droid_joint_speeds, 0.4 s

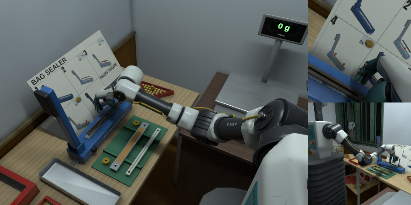R joints 24 33 81 31 -67 11, 559 -462 947, 6 10 -99, 97 -25 3, 41, tips 15 18 124, 24 74 126, 6 75 125, -10 40 66, -22 39 60. Torso joints 421. Base. Camera 182 221 1722, 18 -70 -69, -97 -25 0

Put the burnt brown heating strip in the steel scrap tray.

[-0.02, -0.03, -0.06, -0.01, 0.07, -0.03, 0.70, 0.000, 0.010, -0.002, 0.000, -0.003, -0.002, 0.002, -0.002, 0.000, 0.000, 0.000, 0.000, 0.000, 0.000, 0.000, 0.000, 0.000, 0.000, 0.000]
